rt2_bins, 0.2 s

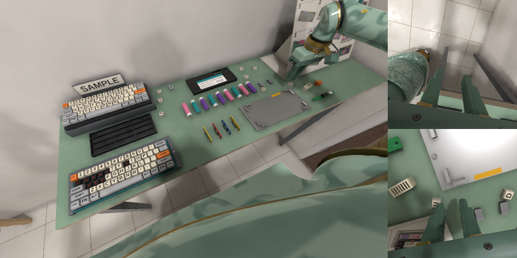R 444 -585 53, -1 1 -100, 7 100 1, 23. L 340 452 121, 0 0 -100, 100 1 0, 30. Base. Head -24 60. Camera 178 -27 440, 46 -20 -87, -40 -92 0

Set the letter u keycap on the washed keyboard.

0 131 110 119 128 127 83 202 128 128 128 128 128 128 185 128 128 128 128 128
